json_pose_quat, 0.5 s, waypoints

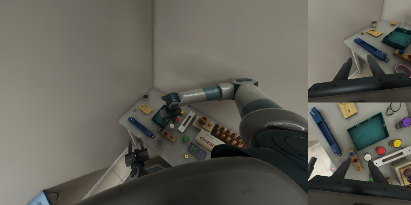R 418 -215 135, 0 0 -100, 3 -100 0, 69. L 371 39 79, 81 0 -58, 0 -100 0, 60. Base. Camera 123 -22 816, 58 -18 -79, -29 -96 0
{"right": {"position": [0.418, -0.215, 0.135], "rotation": [0.002, 1.000, 0.014, 0.000], "gripper": 0.069}, "left": {"position": [0.371, 0.039, 0.079], "rotation": [0.002, 0.889, 0.001, 0.457], "gripper": 0.060}, "base": [0.000, 0.000, 0.000]}

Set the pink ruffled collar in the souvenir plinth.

{"right": {"position": [0.334, -0.134, 0.065], "rotation": [0.001, 0.999, 0.048, -0.002]}, "left": {"position": [0.373, 0.039, 0.078]}}
